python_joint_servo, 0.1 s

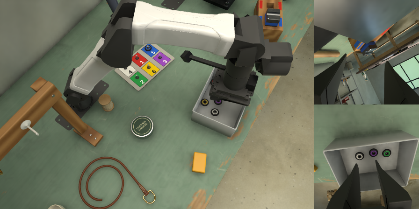R joints 29 39 59 78 89 17, 413 -84 88, 5 6 -100, -22 98 5, 34. L joints 8 -49 142 37 92 -46, 299 305 144, 76 -7 -65, 54 63 56, 75. Camera 501 -428 701, -30 33 -90, 82 57 -6
right.servo_j([0.508, 0.687, 1.023, 1.359, 1.545, 0.293])
right.gripper.move(0.034)
left.servo_j([0.137, -0.847, 2.480, 0.643, 1.608, -0.803])
left.gripper.move(0.075)

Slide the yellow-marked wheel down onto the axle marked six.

right.servo_j([0.517, 0.697, 1.070, 1.341, 1.551, 0.377])
